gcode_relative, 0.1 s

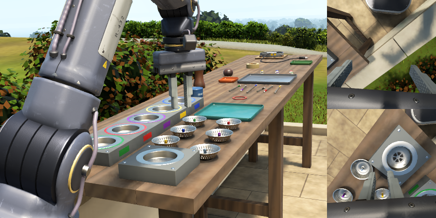R 366 -528 980, 0 0 -100, 0 100 0, 22. L 444 -41 1106, 0 0 -100, 0 100 0, 110. Camera -523 -188 1191, 92 -31 -23, -33 -94 -6

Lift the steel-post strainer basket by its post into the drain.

T1 G91 G1 X8.1 Y-15.6 Z-14.8
